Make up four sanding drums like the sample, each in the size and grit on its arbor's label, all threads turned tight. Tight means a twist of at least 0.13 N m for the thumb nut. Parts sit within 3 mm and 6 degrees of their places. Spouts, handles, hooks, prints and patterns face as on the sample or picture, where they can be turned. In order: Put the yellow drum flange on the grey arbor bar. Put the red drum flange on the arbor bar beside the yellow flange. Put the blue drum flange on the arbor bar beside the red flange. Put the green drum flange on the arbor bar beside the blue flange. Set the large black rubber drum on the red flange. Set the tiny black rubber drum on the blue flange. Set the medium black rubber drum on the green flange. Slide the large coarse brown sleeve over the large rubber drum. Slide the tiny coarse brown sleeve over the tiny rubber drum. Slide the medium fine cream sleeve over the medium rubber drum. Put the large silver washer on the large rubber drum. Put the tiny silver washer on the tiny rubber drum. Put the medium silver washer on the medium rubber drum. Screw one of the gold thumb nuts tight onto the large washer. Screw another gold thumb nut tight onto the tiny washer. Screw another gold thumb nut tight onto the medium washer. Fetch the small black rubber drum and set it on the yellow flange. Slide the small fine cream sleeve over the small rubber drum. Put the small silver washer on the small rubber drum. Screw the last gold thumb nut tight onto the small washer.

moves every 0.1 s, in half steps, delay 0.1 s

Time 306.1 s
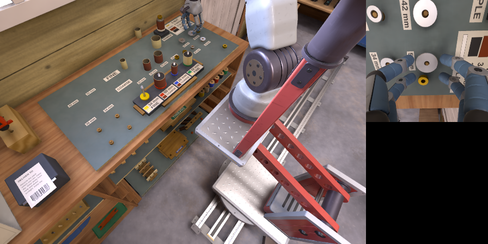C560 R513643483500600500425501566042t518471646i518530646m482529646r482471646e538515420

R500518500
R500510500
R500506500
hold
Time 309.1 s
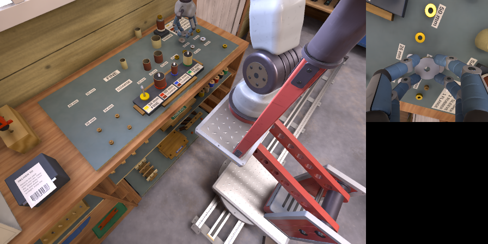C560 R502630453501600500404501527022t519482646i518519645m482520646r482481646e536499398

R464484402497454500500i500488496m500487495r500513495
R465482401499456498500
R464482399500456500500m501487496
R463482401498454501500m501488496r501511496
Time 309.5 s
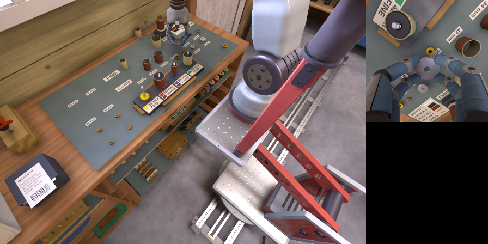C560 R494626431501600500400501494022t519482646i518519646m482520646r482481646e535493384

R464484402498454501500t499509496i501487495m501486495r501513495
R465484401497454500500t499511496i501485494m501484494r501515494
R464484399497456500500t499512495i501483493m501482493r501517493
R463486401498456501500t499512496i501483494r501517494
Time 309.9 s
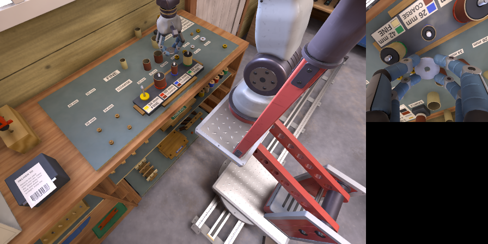C560 R487623410501600500408500461021t519482646i518519645m482520646r482481645e536489372

R465490404498458501500i501483494r501517494
R469496411498460501500i501483494m501482494r501517494
R475504427499466498500
R482512447499474498500
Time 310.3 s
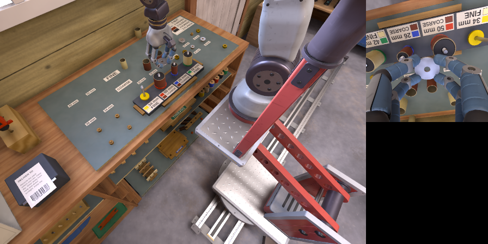C560 R480621390500600500425500434021t519482646i518519645m482519646r482481645e536487363

R487518469498484501500
R494514484
R498508494
R500504500
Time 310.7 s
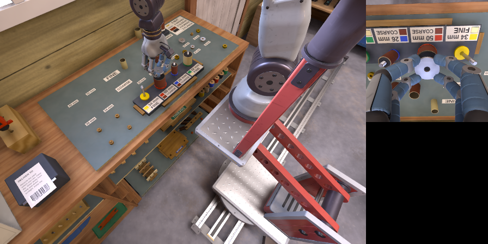C560 R477623382500600500434500425021t519482646i518519645m482519646r482481646e533488361

hold
hold
hold
R500502500
R500506500
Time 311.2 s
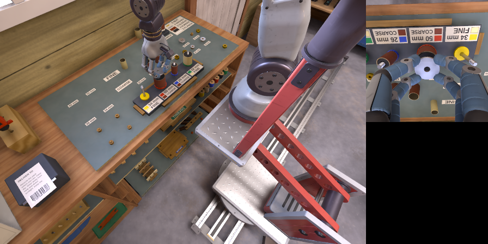C560 R477624382500600499434500425021t519482646i518519645m482519646r482481646e532488361

R500510500
R500510500
R500510500
R500510500
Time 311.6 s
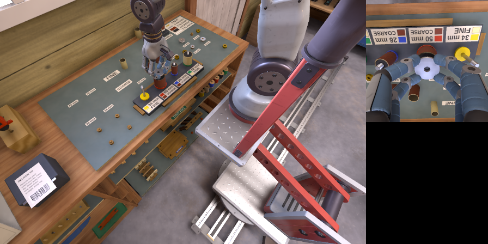C560 R477626382500600499434500425021t519482646i518519645m482519646r482481646e531489362

R500510500
R500510500
R500510500
R500512500
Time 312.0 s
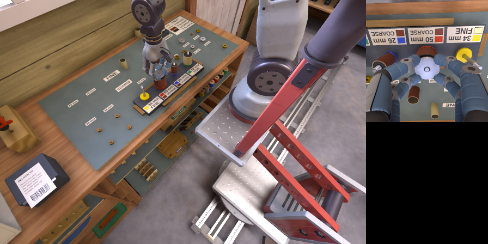C560 R477628382500600499434500425021t519482646i518519645m482519646r482481646e529489363

R500508500
R500500500
hold
Ri501483494m501482493r501517493
Ri501483494m501482493r501517493
Ri501483494m501482493r501517493
Ri501483493m501482493r501517493
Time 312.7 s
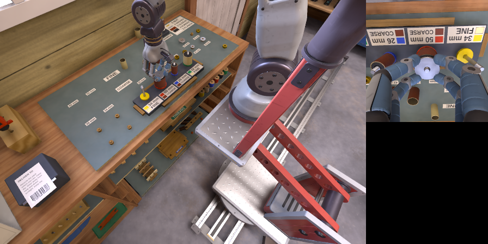C560 R477629382500600499434500425021t519482646i518519645m482519646r482481645e529490363

Rt499508497i501488496m501487496r501512496
Rt500502499i500496499m500496499r500504499
Rt500499500i500501500m500501500r500499500
hold
Ri500501500m500501500
Rt500499500m500501500r500500499
Rt500497500i500503500m500503500r500497500
Rt500493500i500507500m500507500r500493500
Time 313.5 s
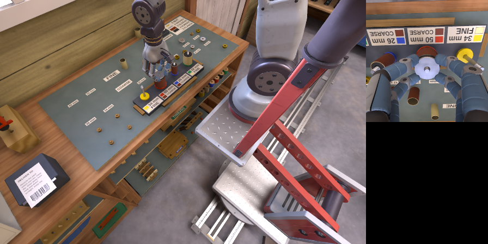C560 R477629382500600499434500425025t519480646i518521646m482521646r482479646e529490363

Rt499492500i500508500m500508500r500492501
Rt499495500i500505500m500505500r500495500
R500496500t500499500i500501500m500501500r500499500
R500482503
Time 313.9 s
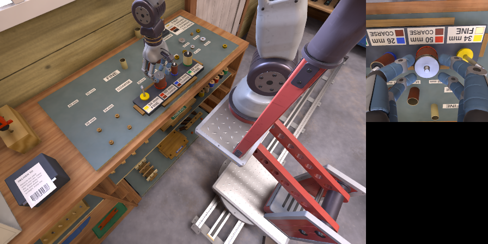C560 R477629382500600499434500425040t518472646i518528646m482528646r482472646e529490363

R503466510
R514458532500498500500
R527460556500496500500
R537476581500494500500
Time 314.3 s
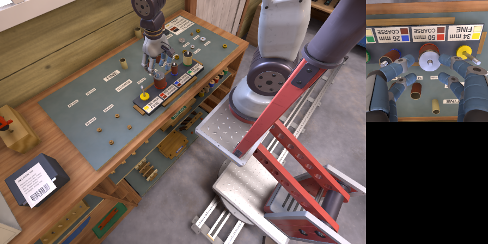C560 R478623385500600499434500425039t519473646i518528646m482528646r482473646e534488362

R542494596502492499500
R544510601502492499500
R544518601502494499500
R546522603500494500500
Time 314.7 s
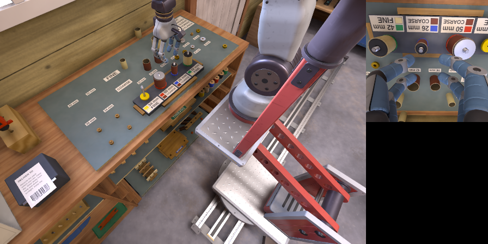C560 R486620404500600499438499421039t519473646i518528646m482528646r482473646e538487368

R547524602500494500500
R546524600502494499500
R543526600502494499500
R544524601502492499500
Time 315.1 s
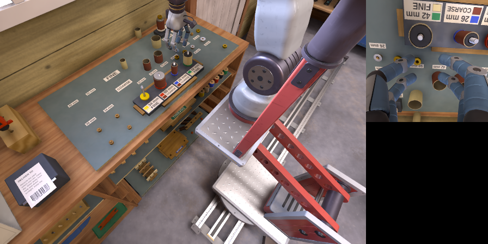C560 R496625425500600498442499419039t519473646i518528646m482528646r482473646e537491381

R545526599502492499500
R540526590503494500500
R535526578503496500500
R528524560502496499500
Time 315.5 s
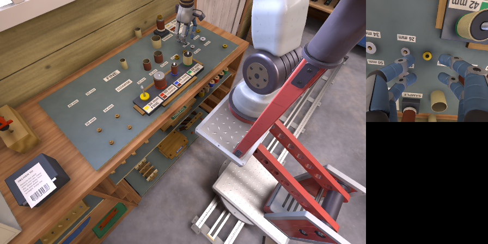C560 R505631446500600498446499416039t519473646i518528646m482528646r482473646e538496394

R521520543
R509514523
R503510510
hold
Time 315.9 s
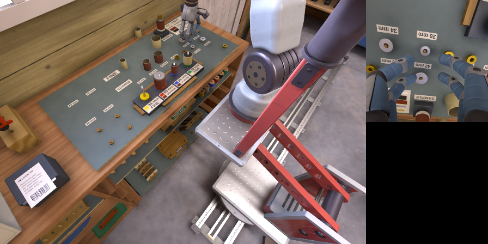C560 R510635455500600499447499415039t519473646i518528646m482528646r482473646e538501402

hold
R500500500
hold
R500502500t500502500m500499500
R500514500t500504500i500496500m500496500r500504500
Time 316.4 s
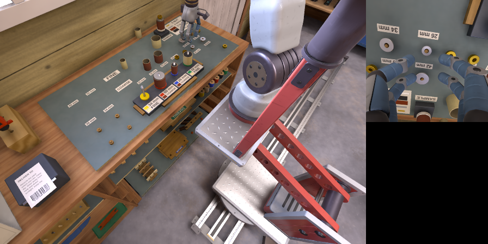C560 R510636456500600499447499415039t519473646i518528646m482528646r482473646e538501403

R500526500i500496501r500504501
R500536500m500496501
R500538500t500502500i500498500m500497500r500502500
R500538500t500507498i500491497m500490497r500509497
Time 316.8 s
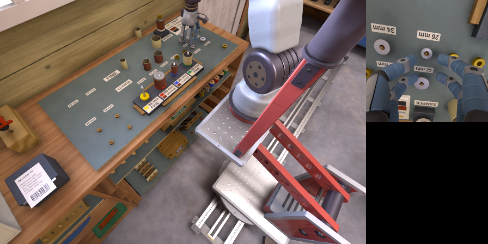C560 R510641456501600499447499415032t519477646i518524647m482524647r482476647e536503405

R500530500t500501500i500497499m500497499r500503499
R500520500t500499501i500501501m500502501r500499501
R500512500
Rm500503501
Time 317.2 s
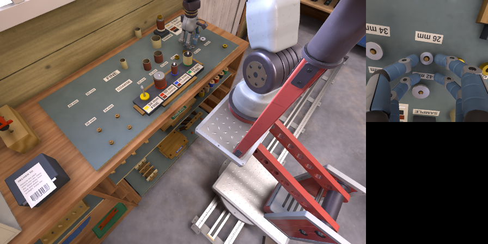C560 R510647456501600499447499415027t519478646i518521646m482521646r482479646e534507409

Ri500501500r500499500
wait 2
Rt500503500i500498500m500498500r500502500
Rt500506500i500494500m500494500r500506500
Rt500509500i500491500m500491500r500509500
Rt500506500i500490500m500493500r500510500
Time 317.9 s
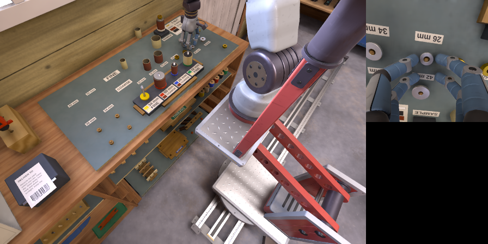C560 R510648456500600499447499415025t519480647i518521647m482521647r482479647e534507409

Rt500501500i500499500m500495500r500505500
Rt500503499i500497499m500499500r500501500
Rt500509497i500489496m500492497r500506497
Rt500514494i500482492m500485493r500514493
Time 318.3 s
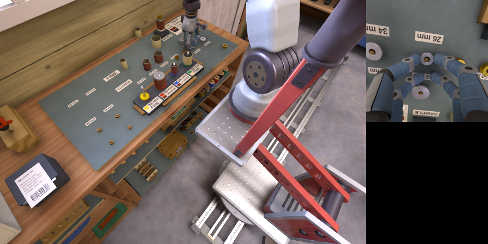C560 R510647456501600499447499415019t519483648i518518647m482514647r482487647e534507409

R500498500t500517493i500477490m500482491r500518491
R500492500m500488494r500512494
R500482500
R500472500
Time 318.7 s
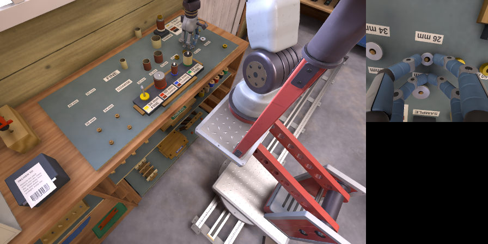C560 R510647456501600499447499415016t519485647i518517647m482506643r482494643e534507409

R497462497
R493456485
R487454469500502500500
R478456443500504500500
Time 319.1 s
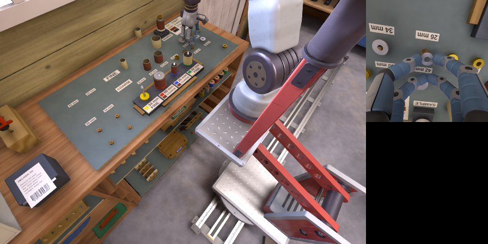C560 R509639455500600499447500415016t519485647i518517647m482506643r482494643e536502404

R471458422500506500500
R466460414500508500500
R465464412498510501500
R465468409498510501500
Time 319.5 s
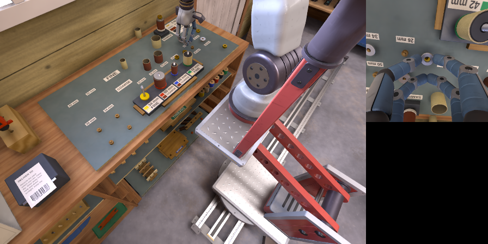C560 R503630440500600500444500417016t519485647i518517647m482506643r482494643e537495391

R463470408498508501500
R463474408499508498500
R463476410499508498500
R466484416498508501500
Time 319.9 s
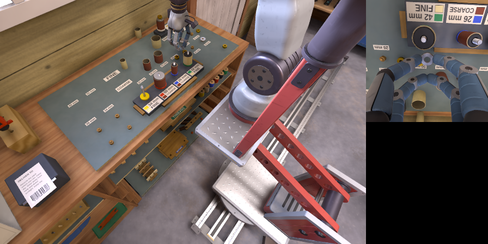C560 R496624421501600500438500421016t519485647i518517647m482506643r482494643e538489377

R471490425498506501500
R478502443498506501500
R485510460
R490514479
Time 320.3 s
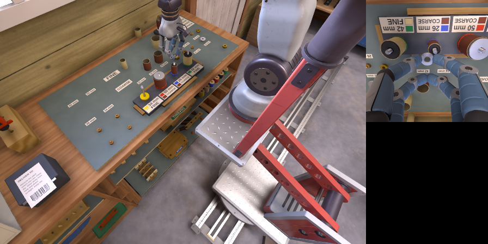C560 R489622405500600500435500424016t519485647i518517647m482506643r482494643e539487369

R495510491
hold
hold
hold
